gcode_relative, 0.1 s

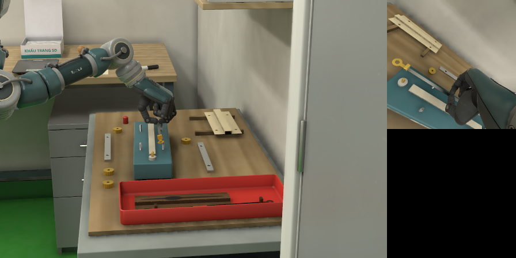R 499 -191 87, 0 -1 -100, 100 -4 0, 0, tips 18 38 106, 19 53 108, 7 44 65, -10 42 58, -22 41 52. Base. Camera 415 -1785 623, 10 94 -32, 99 -11 0

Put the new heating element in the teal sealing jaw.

G91 G1 X-3.9 Y-5.6 Z-4.2
